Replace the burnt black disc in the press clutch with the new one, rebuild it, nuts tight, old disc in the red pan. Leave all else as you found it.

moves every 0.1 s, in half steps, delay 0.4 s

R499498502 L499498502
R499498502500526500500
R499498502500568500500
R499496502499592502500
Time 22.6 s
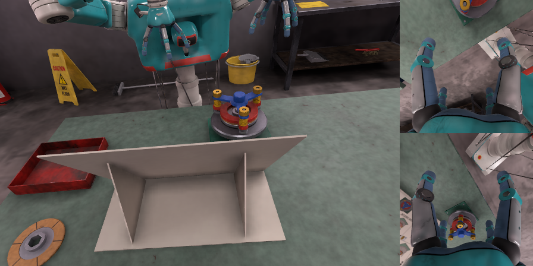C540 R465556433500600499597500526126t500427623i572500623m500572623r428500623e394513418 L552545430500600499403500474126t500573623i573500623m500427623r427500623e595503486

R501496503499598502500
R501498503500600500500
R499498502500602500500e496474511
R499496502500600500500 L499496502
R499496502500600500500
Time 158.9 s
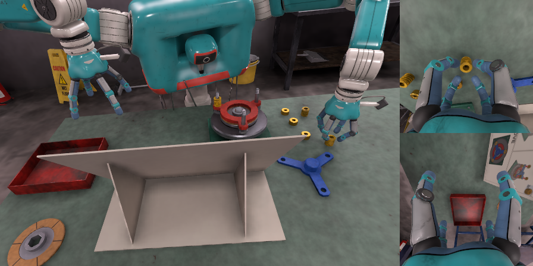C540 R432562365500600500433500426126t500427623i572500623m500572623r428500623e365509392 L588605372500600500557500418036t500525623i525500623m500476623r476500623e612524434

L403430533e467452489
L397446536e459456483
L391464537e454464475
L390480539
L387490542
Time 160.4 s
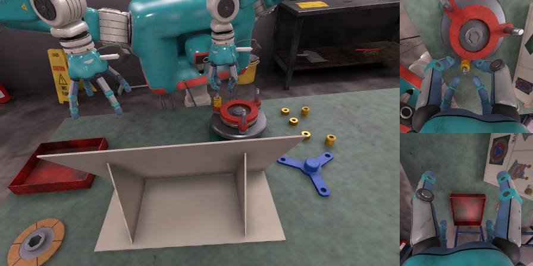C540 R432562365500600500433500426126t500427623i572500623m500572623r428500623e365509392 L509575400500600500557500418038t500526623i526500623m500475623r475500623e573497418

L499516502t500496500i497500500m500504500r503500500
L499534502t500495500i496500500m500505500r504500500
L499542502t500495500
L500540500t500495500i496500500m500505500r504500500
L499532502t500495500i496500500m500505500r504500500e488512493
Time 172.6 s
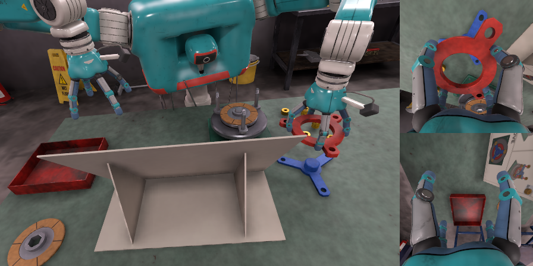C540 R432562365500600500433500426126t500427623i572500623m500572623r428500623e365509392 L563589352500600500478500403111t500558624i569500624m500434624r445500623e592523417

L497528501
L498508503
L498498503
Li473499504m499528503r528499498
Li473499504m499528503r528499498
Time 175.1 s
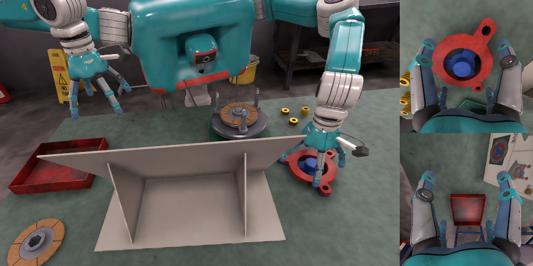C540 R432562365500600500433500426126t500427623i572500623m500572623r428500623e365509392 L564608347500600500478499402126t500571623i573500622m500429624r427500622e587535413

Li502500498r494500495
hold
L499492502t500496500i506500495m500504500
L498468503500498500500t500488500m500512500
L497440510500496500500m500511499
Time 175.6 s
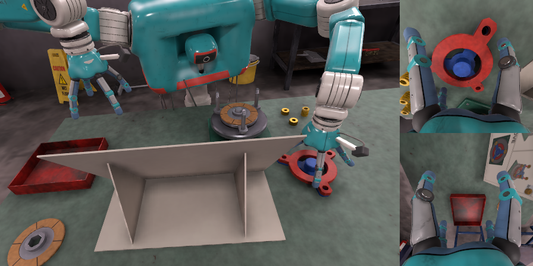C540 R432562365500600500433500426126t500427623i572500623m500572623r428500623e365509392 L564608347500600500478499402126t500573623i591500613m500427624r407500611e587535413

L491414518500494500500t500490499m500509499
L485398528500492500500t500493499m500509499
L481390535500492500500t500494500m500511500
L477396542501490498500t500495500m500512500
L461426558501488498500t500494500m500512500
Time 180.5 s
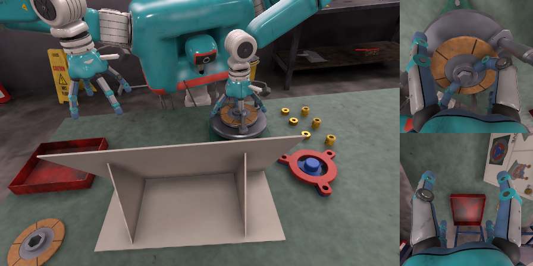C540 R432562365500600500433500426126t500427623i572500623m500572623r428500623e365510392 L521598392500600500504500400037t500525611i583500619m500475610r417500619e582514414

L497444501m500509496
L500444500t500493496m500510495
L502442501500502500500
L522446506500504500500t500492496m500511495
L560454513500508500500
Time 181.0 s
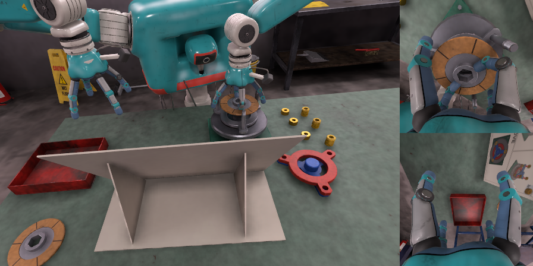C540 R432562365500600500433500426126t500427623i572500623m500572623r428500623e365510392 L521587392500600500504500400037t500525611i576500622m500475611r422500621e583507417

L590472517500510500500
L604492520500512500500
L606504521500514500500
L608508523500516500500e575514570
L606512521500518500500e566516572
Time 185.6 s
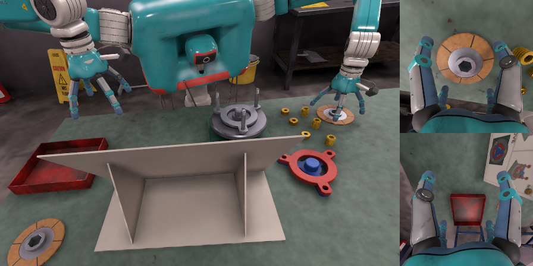C540 R432562365500600500433500426126t500427623i572500623m500572623r428500623e365509392 L609610408500600500456500410125t500569624i574500622m500431624r425500622e629524469

L477444496498498499500
L449430493500496500500e490468489
L422426486500494500500
L408426482500494500500
L404428482500492500500
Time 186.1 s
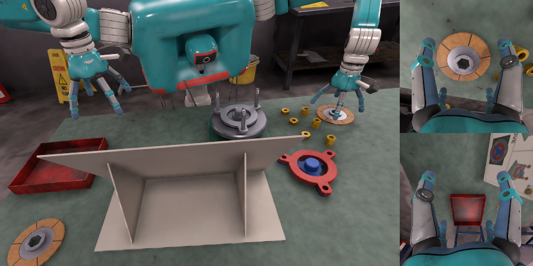C540 R432562365500600500433500426126t500427623i572500623m500572623r428500623e365509392 L607605408500600500456500410126t500573623i573500623m500427623r427500623e628523469

L403430484500490500500
L403434484502490501500e466464440
L399444482502490501500e458462433
L393456480500492500500
L389472480500492500500
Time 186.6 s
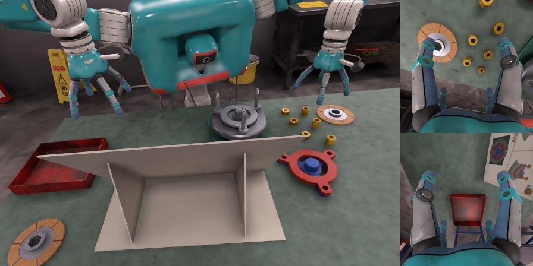C540 R432562365500600500433500426126t500427623i572500623m500572623r428500623e365509392 L585586404500600499462499408126t500573623i573500623m500427623r427500623e625515462

L384486480500490500500
L382494479500490500500
L382496479500492500500e416486422
L386498481500494500500e411486430
L392500482499494502500
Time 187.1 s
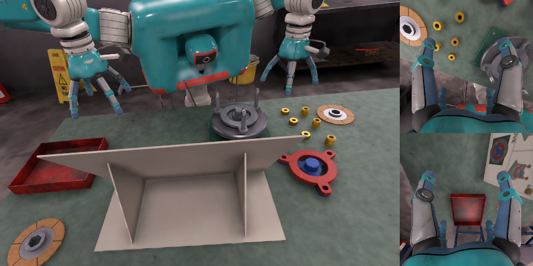C540 R432562365500600500433500426126t500427623i572500623m500572623r428500623e365509392 L556575398500600500470500405126t500573623i573500623m500427623r427500623e612506443

L415508486499496502500
L442516491
L471512494497498501500
hold
L499498502500500500500
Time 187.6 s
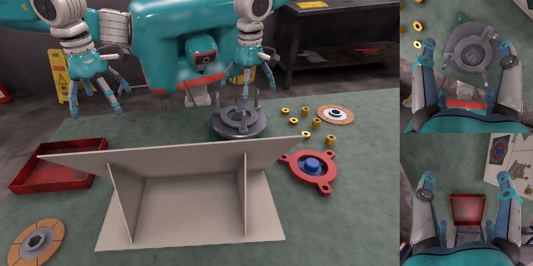C540 R432562365500600500433500426126t500427623i572500623m500572623r428500623e365510392 L525575392500600500477500403126t500573623i573500623m500427623r427500623e589503423

L501496503
hold
L502502501
L502528501
L501558503
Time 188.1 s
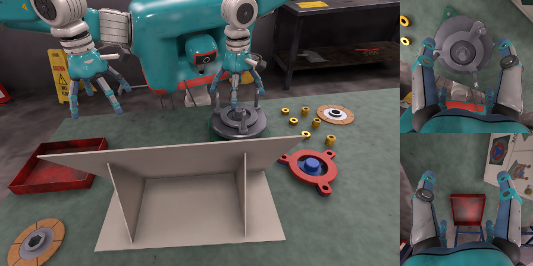C540 R432562365500600500433500426126t500427623i572500623m500572623r428500623e365510392 L519577391500600500478500403126t500573623i573500623m500427623r427500623e582504418

L499574502
L502576501
L501562503
L501544503
L499522502
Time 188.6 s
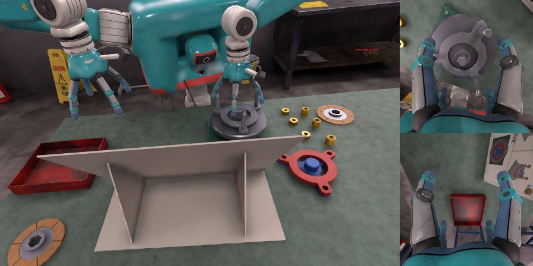C540 R432562365500600500433500426126t500427623i572500623m500572623r428500623e365510392 L519586391500600500477500403126t500573623i573500623m500427623r427500623e582508417

hold
hold
hold
Lt500494500i495500500m500505500r506500500
hold
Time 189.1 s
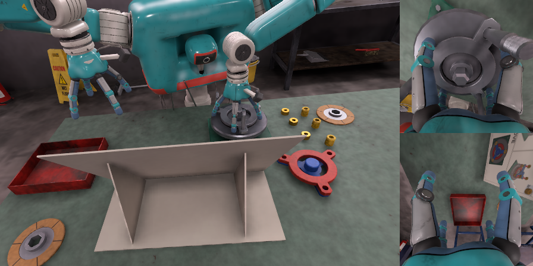C540 R432562365500600500433500426126t500427623i572500623m500572623r428500623e365510392 L520599391500600500477500403126t500573623i573500623m500427623r427500623e581516413

Lt500494500m500504500r505500500
Lt500496500i502500500m500499500r505500500
Lt500497500r505500500
Lt500498500m500499500r505500500
Lt500498500r504500500
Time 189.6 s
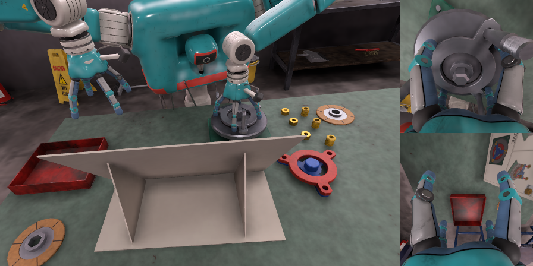C540 R432562365500600500433500426126t500427623i572500623m500572623r428500623e365510392 L520599391500600500477500403124t500567623i570500623m500431623r432500623e581516413

Lt500498500r505500500
Lt500498500r505500500
Lr505500500
Lt500499500r505500500
Lt500499500r505500500
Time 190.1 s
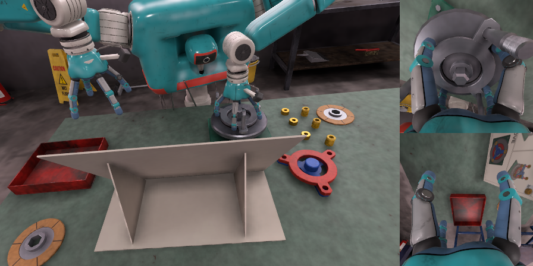C540 R432562365500600500433500426126t500427623i572500623m500572623r428500623e365510392 L520599391500600500477500403120t500563623i572500623m500429623r439500623e581516413

Lt500502500i498500500m500501500r501500500
L502498501t500498501i491500503m500509503r508500501
Lt500491502i481500505m500518504r517500500
Lt500484501i472500505m500528504r527500498
Lt500485501i472500505m500528504r528500498
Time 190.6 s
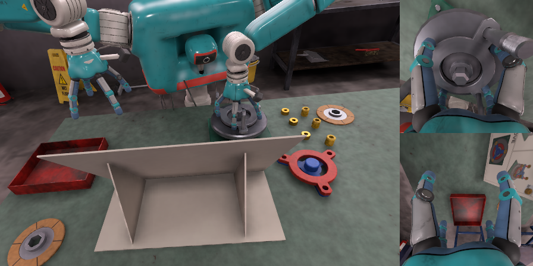C540 R432562365500600500433500426126t500427623i572500623m500572623r428500623e365510392 L519599391500600500477500403118t500561623i572500623m500429623r444500623e581516413

Lt500487501
hold
Li472500504
hold
hold
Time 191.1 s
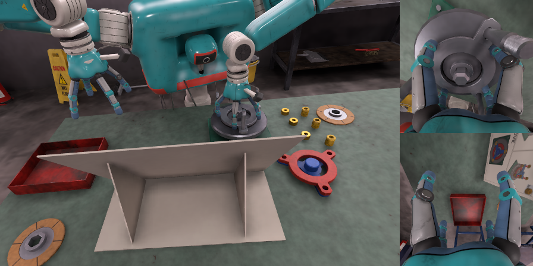C540 R432562365500600500433500426126t500427623i572500623m500572623r428500623e365510392 L520599391500600500478500403111t500557624i569500624m500433624r445500623e581516413

L500472500
L500446500
L498430499
L499426502
L500420500e502456520
L501420498e502458520
L520426486e514468523
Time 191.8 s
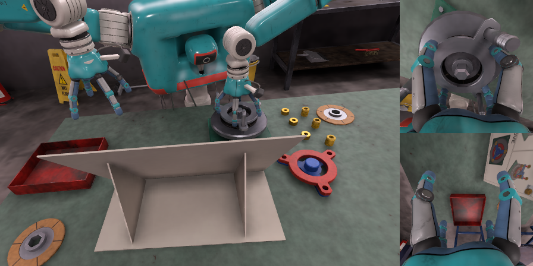C540 R432562365500600500433500426126t500427623i572500623m500572623r428500623e365510392 L520594391500600500478500403111t500557625i569500624m500433624r445500623e582513414

L541436474
L566464456
L581490443
L587504440
L588504439
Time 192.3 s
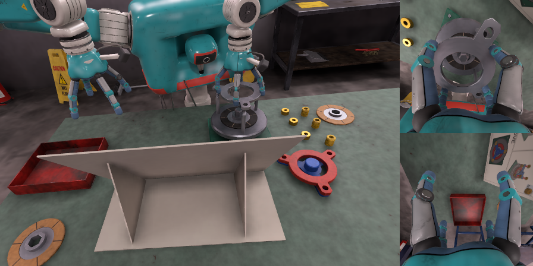C540 R432562365500600500433500426126t500427623i572500623m500572623r428500623e365509392 L521575390500600500477500403111t500557625i569500624m500433624r445500623e584503420

L583504435
L577504430
L570508423
L561518422
L543546435
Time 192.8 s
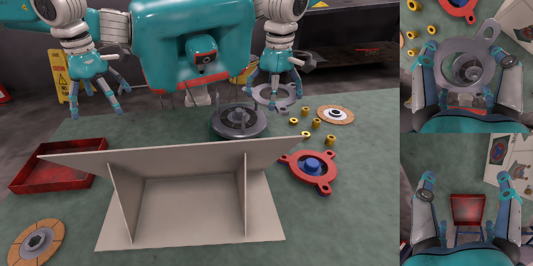C540 R432562365500600500433500426126t500427623i572500623m500572623r428500623e365509392 L543572375500600500477500403111t500557625i569500624m500433624r445500623e594508424

L525576450498498499500
L516592461
L512594468
L506588478
L503578488
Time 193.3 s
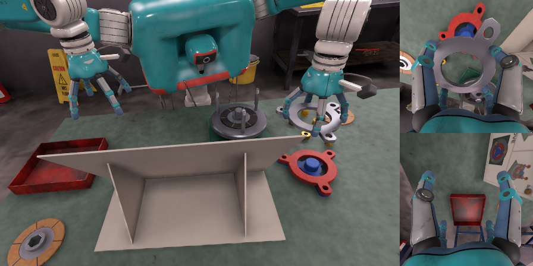C540 R432562365500600500433500426126t500427623i572500623m500572623r428500623e365509392 L561580355500600501477501403111t500557625i569500624m500433624r445500623e592518418

L500556496
L499532502
L496510502
hold
hold
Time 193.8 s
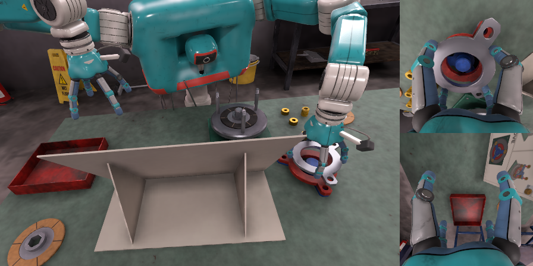C540 R432562365500600500433500426126t500427623i572500623m500572623r428500623e365509392 L565606346500600501478500402111t500557625i569500624m500433624r445500623e587535412

hold
Ri502500499r498500499
Ri508500496r492500496
Ri516500491r484500491
Ri516500491r484500491
hold
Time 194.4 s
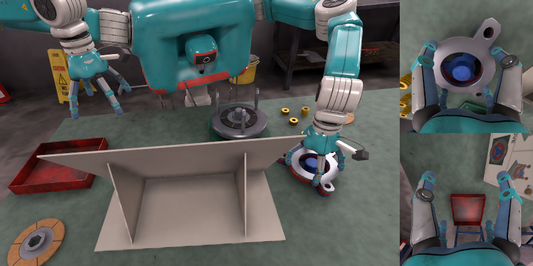C540 R432562365500600500433500426126t500427623i572500623m500572623r428500623e365509392 L565610346500600500478500402111t500557625i569500624m500433624r445500623e586538412

Ri510500493r490500493
Ri508500494r492500494
hold
hold
R528502512500490500500t500508500m500492500 L499502502t500494500i486500503m500513502r514500500
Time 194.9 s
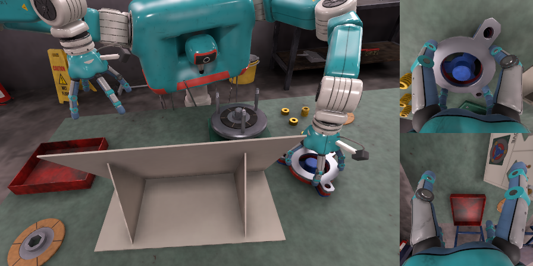C540 R432562365500600500433500426126t500427623i589500614m500572623r411500614e365509392 L565610346500600500478500402111t500557625i569500624m500433624r445500623e586538412

R561506523500476500500t500512500m500488500 L499500502t500499500i500500501m500500501r500500501
R590508528500460500500t500511500m500489500 Lt500501500i501500500m500499500r498500500
R606510533499446497500t500509499m500490499 L499498502t500503500m500498500r497500500
R613510537499436497500t500507500m500490500 L501494503t500504501r497500500
R614512540500428500500t500505500m500489500e613490435 L501484503t500510500m500499500r489500500
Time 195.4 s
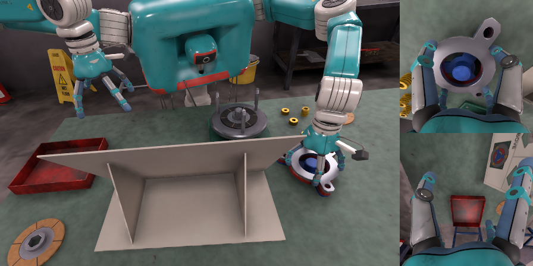C540 R436562366500600500437500422123t500432624i596500609m500568624r404500609e366509390 L565610346500600500478500402112t500558624i570500624m500433624r445500623e586538412

R616512539501422498500t500505500m500488500e622494445 L501458505t500510499i500500501m500498500r485500500e507470504
R616510539501418498500t500506500m500489499e625502454 L504434512t500508499i501500500e514454511
R614510540499418497500t500507500m500489495 L518424532t500504499
R614512540499418497500t500508500m500488491 L532426556t500502499m500499499
R616512539501422498500t500508499m500489489 L542436574
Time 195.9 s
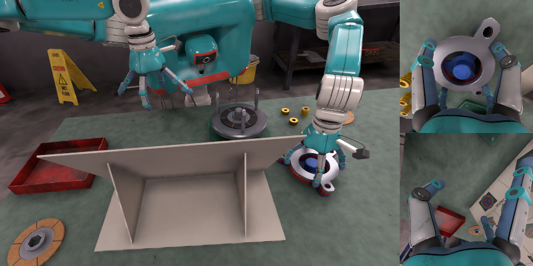C540 R466566375499600500490500400093t500445623i596500609m500551623r404500609e391507372 L565608346500600500478500402123t500566625i571500624m500430624r436500624e586537412

R615512538500426500500t500508497m500495495 L547448582
R611512536499434497500t500508494m500497496e617518512 L547454584
R607514536499444497500t500510492e610516522 L548454587
R583520529498458499500t500510493m500496498 L548452587
R555522521500474500500t500513497i499500501m500485494r501500501 L547452584
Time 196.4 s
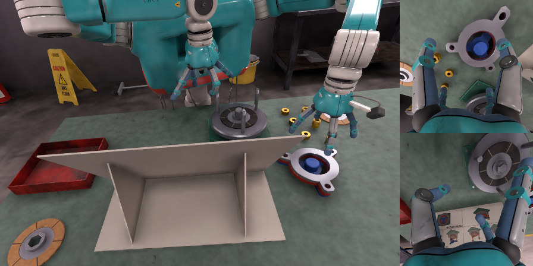C540 R498570385499600501562501422063t500456623i596500609m500533614r404500609e426510363 L572590359500600499478500402126t500572623i572500624m500428623r427500623e599523422

R526514511501488498500t500500499i501500499m500501500r499500499 L547454584
R507504504t500499498m500502501 L547452584
R499498502t500496498i501500499m500507502r499500499 L546454586502500501500
Rm500504501 L546454586
Rt500500499 L547454584
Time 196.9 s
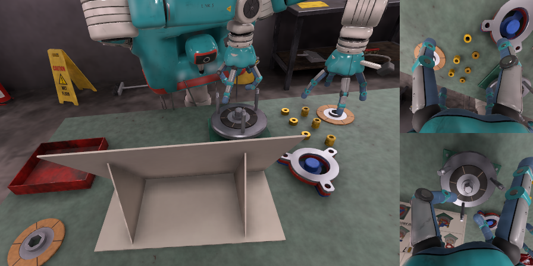C540 R521575392499600501588501453039t500472614i595500609m500525609r405500609e453515367 L586578383500600499478499402126t500572623i572500624m500428623r427500623e616513444

L547454582
L538460572
Ri502500498r498500498 L530470555
L518482529
hold
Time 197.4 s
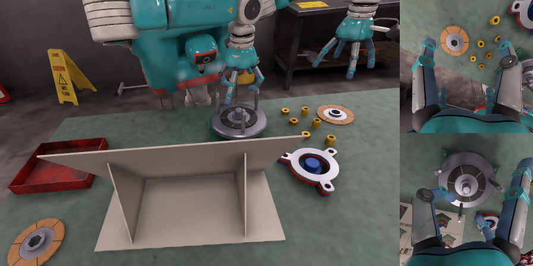C540 R521576392500600501588500453049t500469612i595500610m500531611r405500610e453516367 L599566406500600499478499402126t500572623i572500624m500428623r427500623e624509470

L499498502
hold
R499500502 L499498502
R500522500
R500548500
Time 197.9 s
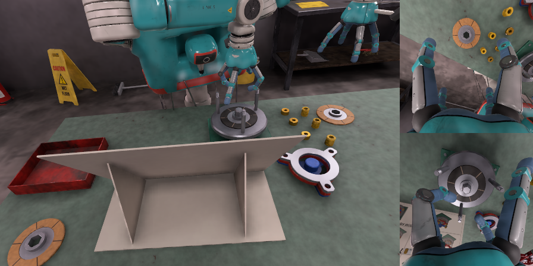C540 R521576392500600501588500453049t500469612i595500610m500531611r405500610e453516367 L605561415500600500478500402126t500572623i572500624m500428623r427500623e626509484

R502564501498498499500
R502570501
R500570500
R500564500
R500550500e507526500
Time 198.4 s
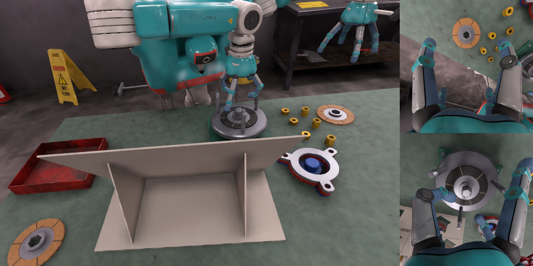C540 R521583392500600500588500453049t500469612i595500610m500531611r405500610e454519366 L604562415500600500478500402126t500572623i572500624m500428623r427500623e626509484

R502534501e506512501
R501516503e504508500
hold
hold
Rt500504500i501500499m500495500r499500499
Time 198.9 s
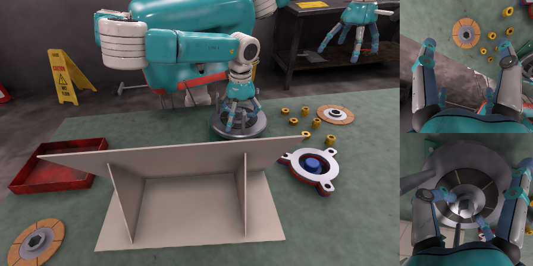C540 R522600392500600500589500454049t500469612i595500610m500531611r405500610e456529365 L604562415500600500478500402126t500572623i572500624m500428623r427500623e626509484

hold
Rm500495500
Rt500497500i502500498m500495500r498500498
Rm500495500
Rm500495500
Rt500499501m500500501
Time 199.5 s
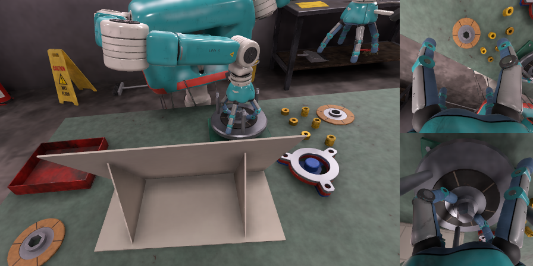C540 R522601392500600500589500454043t500471611i594500610m500528611r406500610e457530365 L604562415500600500478500402126t500572623i572500624m500428623r427500623e626509484

Rt500503499i501500499m500497498r499500499
Rt500506498i499500501m500493496r501500501
Rt500507497i496500503m500490494r504500503
Rt500506498i495500504r505500504
Rt500508497i494500504m500489495r506500504
Rt500505498i495500504m500492497r505500504
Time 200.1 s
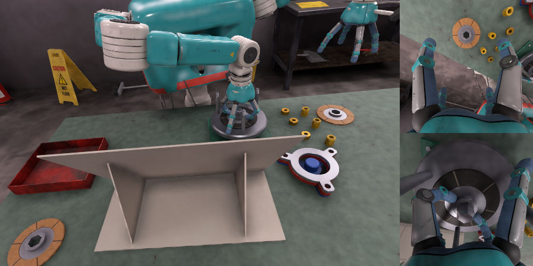C540 R522601392500600500589500454040t500470611i594500611m500524611r406500611e457530365 L604562415500600500478500402126t500572623i572500624m500428623r427500623e626509484

Rt500503499i495500503m500495499r505500503
hold
Ri499500501r501500501
Rt500504498i497500501m500493497r503500502
Rt500505498i497500502m500492496r504500502
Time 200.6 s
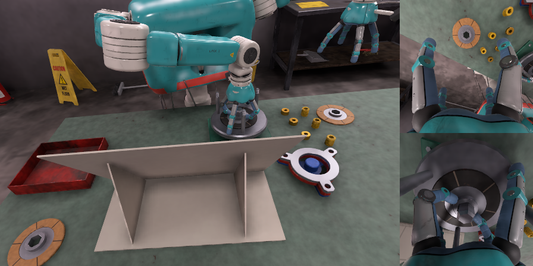C540 R522602392500600500589500454037t500472611i587500616m500522610r413500616e457530365 L604562415500600500478500402126t500572623i572500624m500428623r427500623e626509484

Rt500506498i498500501m500491496r502500501
Rt500506497i496500502m500490495r503500502
Rt500506498m500491496r505500503
Rt500505498m500492496r504500502
R499488502i495500502r503500502
R499468502r503500502
R499450502t500504498i495500502m500493497r503500502
R499444502t500505498m500492497r501500500
R499444502m500491495
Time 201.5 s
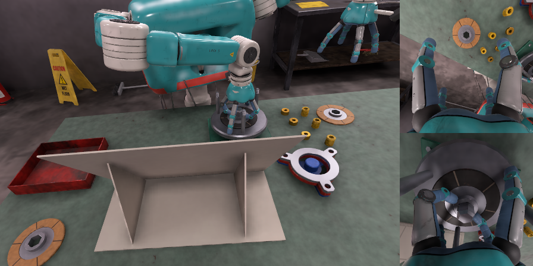C540 R522601392500600500589500454037t500472611i582500619m500522611r417500618e457530365 L604562415500600500478500402126t500572623i572500624m500428623r427500623e626509484

R500444500t500506497m500490494
R500444500t500507497m500489494r502500501
R500446500t500508496m500489494r504500502
R492444498
R481438496e478464501
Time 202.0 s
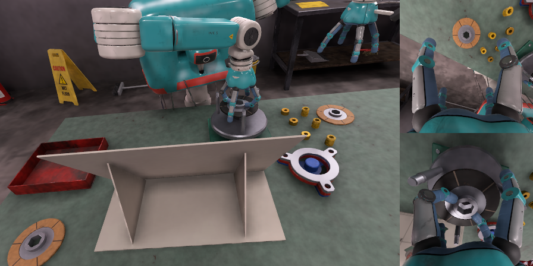C540 R522589392500600500589500454037t500472611i576500621m500522611r420500620e455524366 L604562415500600500478500402126t500572623i572500624m500428623r427500623e626509484

R455448489499502502500e456468492
R421472481500506500500e422482479
R398492472500508500500e399492474
R390502469500508500500e390498478 Le497494501
R391506472499508502500e389502487
